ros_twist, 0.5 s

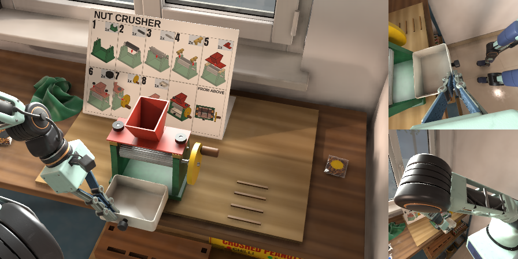R 343 146 73, 13 -47 -87, -96 -28 0, 2. Base. Camera -100 -344 948, 61 37 -70, 52 -85 0

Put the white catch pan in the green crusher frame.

twist: {linear: {x: 0.022, y: 0.002, z: -0.003}, angular: {x: 0.02, y: -0.07, z: 0.02}}
gripper: {position: 0.000}
cmd_vel: {linear: {x: 0.000, y: 0.000}, angular: {z: 0.000}}
